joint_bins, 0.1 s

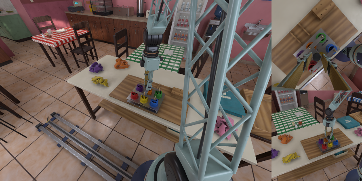R joints 13 20 128 0 32 -92, 570 -126 178, 0 0 -100, -98 19 0, 46. Torso joints 67. Base. Head -22 44. Camera 56 179 700, 66 -27 -70, -38 -93 0

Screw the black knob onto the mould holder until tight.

128 128 128 128 128 98 67 128 128 128 128 128 128
